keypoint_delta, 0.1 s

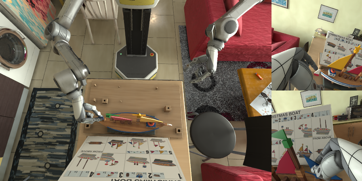R -172 679 97, 67 72 -18, -21 -5 -98, 0, tips 17 42 133, 18 54 135, 7 48 68, -12 47 60. L 247 582 280, -72 64 -25, -32 0 95, 28, tips 14 -20 134, 16 -81 136, 7 -47 80, -11 -44 71. Base. Camera 1767, 0 94 33, 100 0 0

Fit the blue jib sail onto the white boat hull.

R500508502500498496500498497t505538479i508460474m500500500r500500500 L500500500499500504502500496t500500500i500500500m500500500r500500500 B500500500
